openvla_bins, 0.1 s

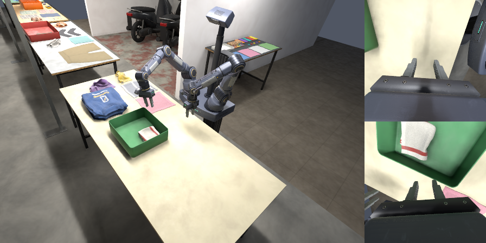R -239 -120 1463, 16 83 53, -90 -10 43, 36. L 58 -53 1484, -7 76 64, 76 -37 53, 44. Base. Camera 1045, 8 -76 -64

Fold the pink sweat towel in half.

132 121 136 131 115 123 83 124 126 131 128 128 128 103 128 128 128
